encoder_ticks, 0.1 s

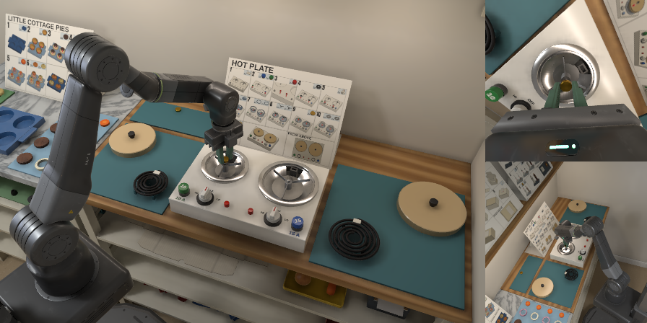R joints 5 42 77 0 61 -82, 593 -110 109, 0 0 -100, 97 -23 0, 23. Torso joints 480. Base. Camera -97 -736 1019, 55 44 -71, 62 -78 -1
2102,2525,2930,2047,2738,1119,23,480,0,0,2048

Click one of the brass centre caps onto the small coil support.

2102,2529,2933,2047,2731,1120,0,480,0,0,2048
